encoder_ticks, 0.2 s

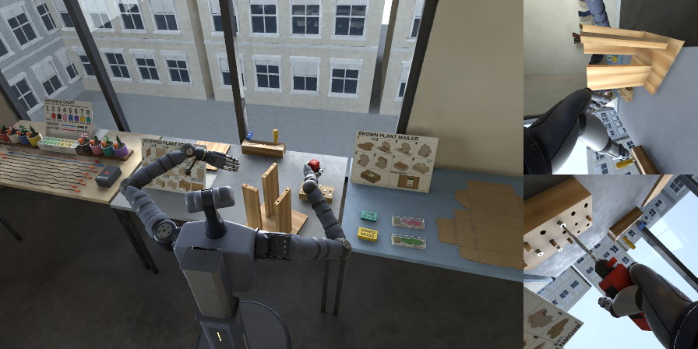R joints 35 51 -25 110 17 -50 -58, 664 -363 1002, 80 -59 -7, 55 79 -27, 0, tips 24 33 125, 21 47 113, 6 33 95, -8 32 95, -26 44 104. L joints 104 53 -87 103 -55 49 93, 547 97 1085, 64 -33 -70, 44 90 -2, 96, tips 15 10 123, 21 -103 125, 4 -104 125, -13 -104 121, -28 -102 103. Torso joints 609. Base. Camera -722 -386 2225, 72 18 -67, 17 -98 -8
2441,2627,1759,3298,2245,1483,1393,0,24,33,125,21,47,113,6,33,95,-8,32,95,-26,44,104,3232,2650,1058,3225,1428,2608,3108,96,15,10,123,21,-103,125,4,-104,125,-13,-104,121,-28,-102,103,609,0,0,2048

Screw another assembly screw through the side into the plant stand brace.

2441,2626,1756,3296,2246,1481,1392,0,20,54,119,19,33,104,6,26,78,-6,25,85,-17,36,98,3232,2650,1058,3224,1428,2608,3108,96,15,10,123,21,-103,125,4,-104,125,-13,-104,121,-28,-103,103,609,0,0,2048
